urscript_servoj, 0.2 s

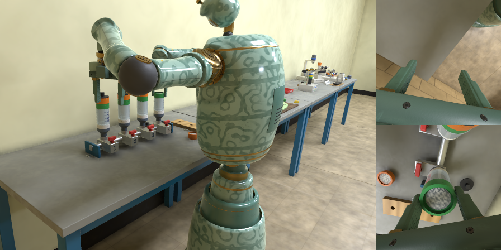R joints 96 38 -87 99 -128 111 99, 504 -174 220, 0 0 -100, 96 27 0, 55. L joints 131 92 -102 130 -128 136 -90, 323 404 317, 0 0 -100, -98 -21 0, 74. Torso joints 295. Base. Camera -330 1117 542, 43 -85 -30, -88 -47 5
servoj([1.6834, 0.6694, -1.5270, 1.7356, -2.2306, 1.9389, 1.7319]) # right
rq_move(127) # right
servoj([2.2889, 1.6120, -1.7715, 2.2607, -2.2423, 2.3724, -1.5631]) # left
rq_move(84) # left
set_torso([0.295])
set_base([0.000, 0.000, 0.0000])

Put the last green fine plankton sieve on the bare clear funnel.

servoj([1.6822, 0.6701, -1.5269, 1.7387, -2.2315, 1.9383, 1.7347]) # right
rq_move(92) # right
set_base([0.000, 0.000, 0.0002])
